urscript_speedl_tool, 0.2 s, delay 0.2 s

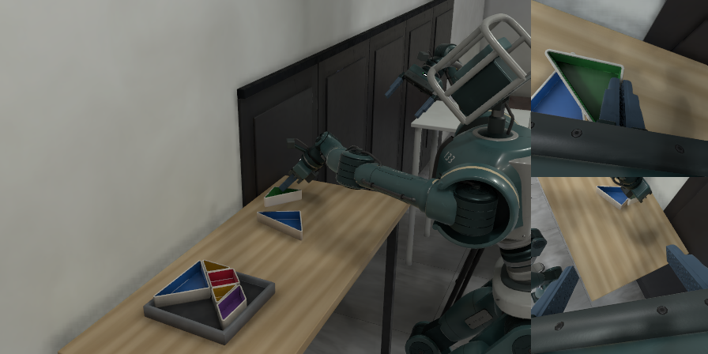R 414 520 1789, -68 67 -30, -65 -36 67, 110. L 36 748 1696, -63 74 25, 37 0 93, 3. Base. Camera 841, -1 39 92, 100 3 0

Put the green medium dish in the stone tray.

speedl(in_tool([0.000, 0.000, 0.000, 0.00, 0.00, 0.00]), a=5) # right
rq_move(0) # right
speedl(in_tool([-0.002, -0.044, -0.015, -0.12, 0.00, 0.13]), a=5) # left
rq_move(255) # left
set_base([0.000, 0.000, 0.00])
